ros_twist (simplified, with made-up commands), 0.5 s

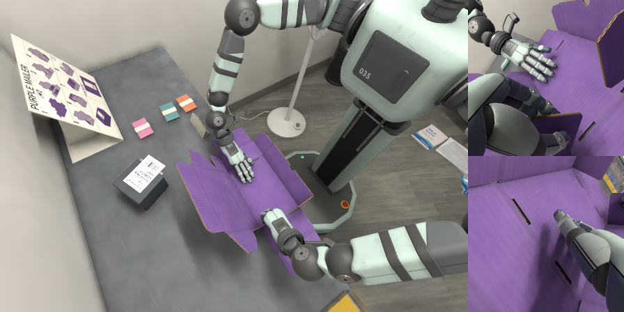R 470 -133 770, 0 0 -100, -9 100 0, 25, tips 46 87 62, 23 121 81, 4 130 84, -15 122 81. L 502 118 841, -3 -17 -98, 14 97 -18, 12, tips 13 -25 104, 18 -50 105, 4 -49 106, -11 -50 102. Base. Camera 689 197 1510, -27 -43 -86, -85 53 0

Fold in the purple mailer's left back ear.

right_twist: {linear: {x: 0.000, y: 0.000, z: 0.000}, angular: {x: 0.00, y: 0.00, z: 0.00}}
right_gripper: {position: 0.011}
right_thumb: {thumb_x: 0.000, thumb_y: 0.000, thumb_z: 0.000}
right_index: {index_x: 0.000, index_y: 0.000, index_z: 0.000}
right_middle: {middle_x: 0.000, middle_y: 0.000, middle_z: 0.000}
right_ring: {ring_x: 0.000, ring_y: 0.000, ring_z: 0.000}
left_twist: {linear: {x: -0.009, y: -0.009, z: -0.003}, angular: {x: 0.02, y: -0.07, z: 0.09}}
left_gripper: {position: 0.000}
left_thumb: {thumb_x: 0.000, thumb_y: -0.009, thumb_z: 0.000}
left_index: {index_x: 0.000, index_y: 0.012, index_z: 0.000}
left_middle: {middle_x: 0.000, middle_y: 0.009, middle_z: -0.001}
left_ring: {ring_x: 0.000, ring_y: 0.014, ring_z: 0.000}
cmd_vel: {linear: {x: 0.000, y: 0.000}, angular: {z: 0.000}}
